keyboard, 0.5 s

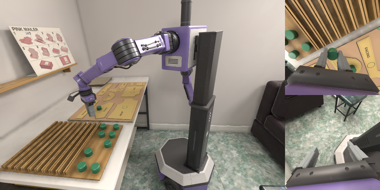R 555 820 1115, 42 75 -51, -59 -19 -78, 94. L -335 410 698, 1 100 0, -67 1 74, 33. Base. Camera 1286, -3 41 91, 100 7 0

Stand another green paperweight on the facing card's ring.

L> a51 f1 w106 x33
